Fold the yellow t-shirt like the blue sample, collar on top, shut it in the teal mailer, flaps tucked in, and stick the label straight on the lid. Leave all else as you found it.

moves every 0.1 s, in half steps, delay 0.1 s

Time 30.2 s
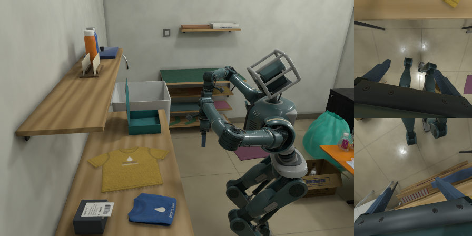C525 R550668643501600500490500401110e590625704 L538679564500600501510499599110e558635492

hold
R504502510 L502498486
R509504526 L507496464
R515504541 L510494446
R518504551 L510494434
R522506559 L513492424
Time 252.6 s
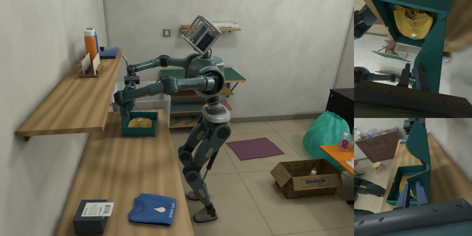C525 R422660711516549415402500481016e475625799 L426659649508550586400501509016e492610588

R492502497 L492498503
R492502497 L491498505
R494502497 L491498505
R494502497 L493498503
hold
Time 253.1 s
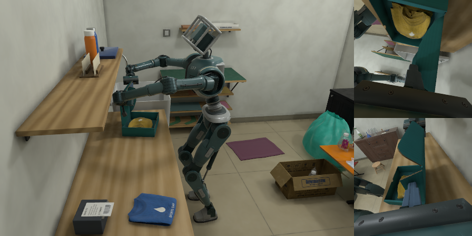C525 R420660711516550415402499481000e474625797 L424659650508551586400501509000e490611590

hold
hold
hold
hold
hold
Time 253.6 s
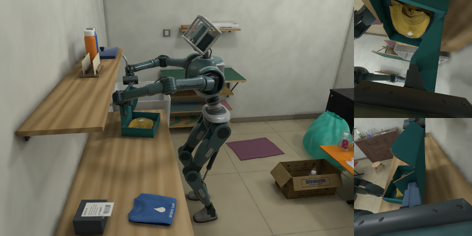C525 R420660711516550415402499481000e473625797 L424659650508550586400501509000e490611590

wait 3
L500500502
hold
hold
R501500504 L499500494
R503500510 L498498486
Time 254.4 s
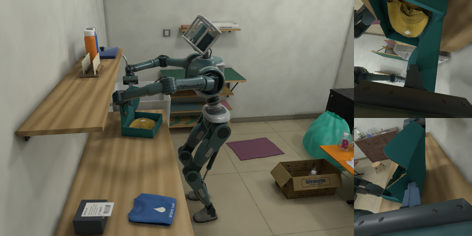C525 R420660711517550415402500481000e473625797 L423659650508550586400500509000e490611590

R502500516 L497498479
R501500518 L497498477
R501500520 L497500475
R503498523 L498500473
R503498525 L496498471
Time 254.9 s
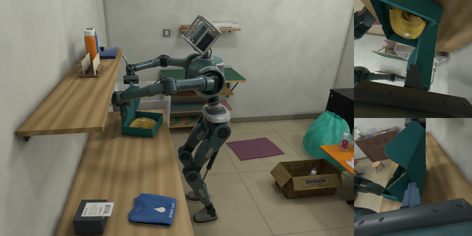C525 R420660715516550415402500481000e475625799 L423659645508550586400500509000e490612590

R503498525 L496498469
R503498523 L496498471
R503498523 L496498471
R503498523 L496498473
R503498519 L497500477
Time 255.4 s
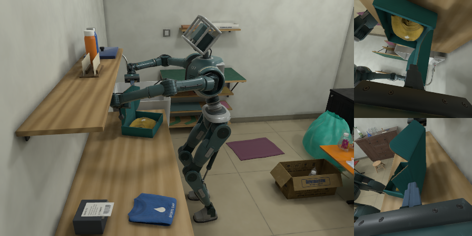C525 R421659721516550415402500481000e478625803 L422658637508550586400500509000e490613590

R502498516 L497500481
R500500514 L496498483
R501500508 L499498490
hold
hold
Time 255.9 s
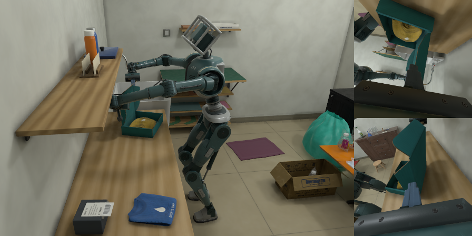C525 R422659725516550415402500481000e480625804 L421658632508550586400500509000e490615590

hold
B496500500
B484500500
B469500500
B456500500
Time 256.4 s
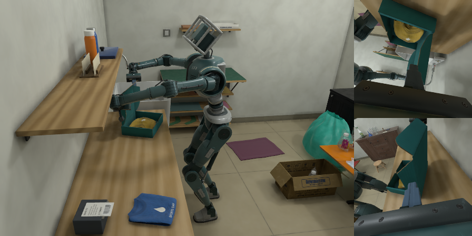C525 R425659726517550415402500481000e482625805 L425658632508550586400501509000e492615591

B449500500
L500500500 B449500500
B457500500
B471500500
B488500500
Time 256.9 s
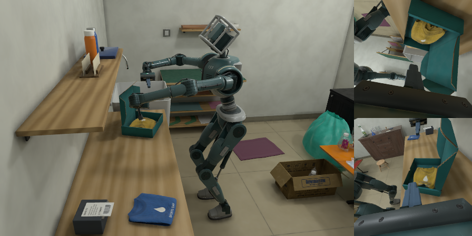C525 R452658730516550415402499481000e507625808 L451658636508550586400500509000e517615594

hold
R494504499500500498500
hold
hold
hold
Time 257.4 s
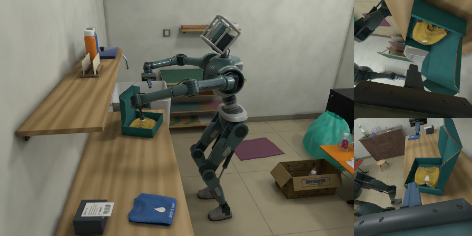C525 R452659730517550415402500481000e510625809 L451658636508550586400500509000e520615595

R500500500
hold
hold
hold
R498500498498506500535 L498500502502492500540
R496498497496512501500 L496500501504484501500
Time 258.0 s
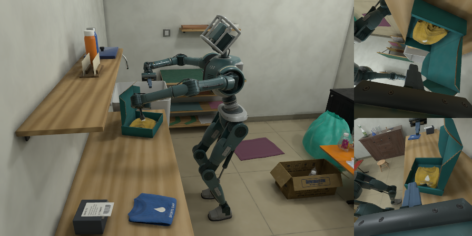C525 R452659730517550415402500481000e510625809 L451658636508550586400500509000e520615595

R498496498494516501500 L498496502504480503500
R496498497492520501500 L495496503504478503500
R494498497492522501500 L493498503504474503500
R494496497490522501500 L494498501506472503500
R495496495490524503500 L494496501506472503500
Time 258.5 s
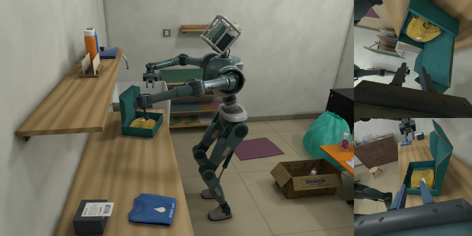C525 R451658729502545411400499497035e515626813 L450658637490547588401499490039e528613586

R495498495490524503500 L494498501506470501500
R494496497490526501500 L494498501508468501500
R494496497490526501500 L492496501508468503500e540492473
R494494497490526503500 L492496501506468503500
R494496497490528503500 L494498501506468503500
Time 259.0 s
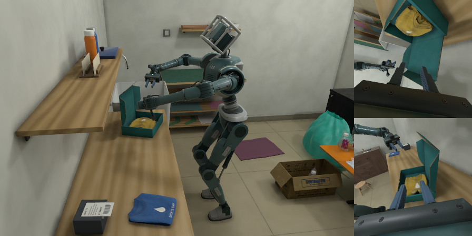C525 R450657728480536409402498521035e522627819 L448657637464541584408498462040e538612578

R494496497490528503500 L494498501506468503500
R494496497490526503500 L494496499506468503500
R494496497490524501500 L494498499506470503500
R494498497490524501500 L494498501506472503500
R492498497494524501500 L494498501504472501500
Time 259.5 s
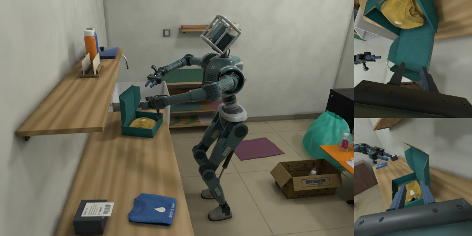C525 R448656727457527414410499545035e527628822 L447656637440536572423499436040e546612573

R493498495498524500500 L493498503500474500500
R493498495500524500500 L492498503500474500500
R493498495502526500500 L489500505500474500500
R493498495502526500500 L489498507500474500500
R492498497502526500500 L487498506500474500500
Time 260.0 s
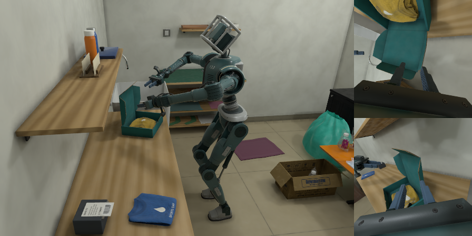C525 R446656725438524426423500564035e526620821 L445656638424534555442500419040e548612572

R493500495502524498500 L487498508500476500500
R491500495500524498500 L485498508500476500500
R491500495500524500500 L485498506500476500500
R493498493500524500500e475498480 L485498506498476500500e476504515
R493498493500524498500e475504480 L485498504498478500500e478504513
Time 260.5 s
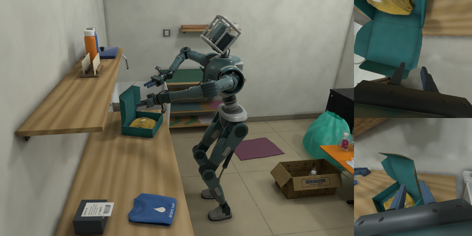C525 R444655724422525442440500580035e519612816 L441655640413534535463501407040e543610575

R493500495503522496500e475500478 L486498502500480500500e475496517
R493498495505514493500e480482481 L486498502499490494500e477476519
R495498493508504485500e486468482 L484500502496498485500e480458523
R493498493511500481500e490466484 L482496501495502481500e480448529
R493500493511500479500e490470484 L481496503495502479500e479448533
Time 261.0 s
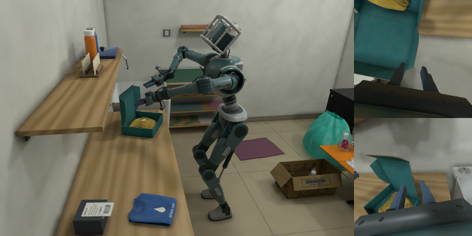C525 R442654722416532456453500588035e513609811 L437655640411540523475500403040e537606580

R491496493511500479500e491464480 L479494503495502481500e479452533
R491496493511500479500e491462479 L479496503495502481500e479454537
R489496492511500479500e491468479 L479498503495502481500e477448545
R489496494511500479500e491474479 L479494503494502483500e478444553
R491494495509500481500e491478480 L479494503494502483500e480446558
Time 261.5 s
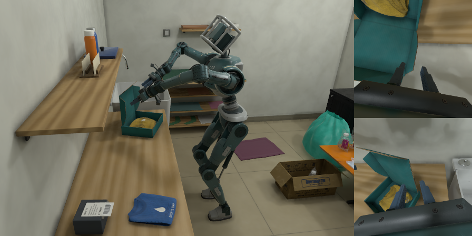C525 R439654720425552460453500588035e511600806 L431654641420556522473500404040e531592590

R493494495508500483500e491474477 L477490503496500485500
R491494495508500483500e491474477 L478488501498500488500
R493496495508500485500e491482479 L482492501498500488500e487496522
R495496495506500487500e492490483 L486498502498500488500
R496498497506500489500 L489498505497502490500
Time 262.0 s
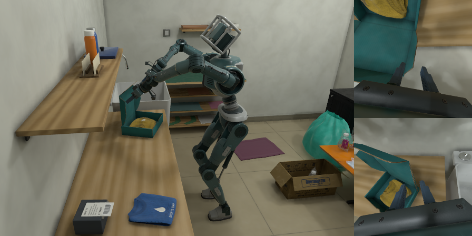C525 R437652719434567465453500588035e508593800 L425651642429567521472500404040e526583602

L494498501
hold
R500500500
hold
R498502500500500500490 L500502500
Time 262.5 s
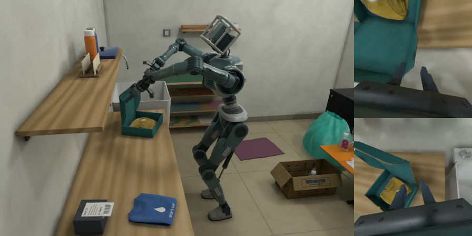C525 R436652718438571466453500588035e508592798 L424651642432571520471500404040e525586601

R494506497 L496506501
R491512495 L489512507e488518500
R485516494 L485518508e484530498
R483520494 L483520508e484534498
R483522492 L480520509e482536501
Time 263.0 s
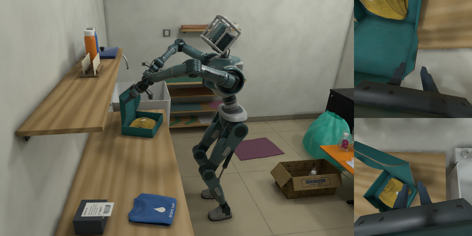C525 R434655717438571466453500588025e506593796 L421654644432571520471500404040e523590601

R481522491 L480520509e481536503
R481520489 L480522509e483532508
R485516492 L485518508e487526506
R489510494 L489512507e489522505
R493508495500502500475 L493508503e492516503
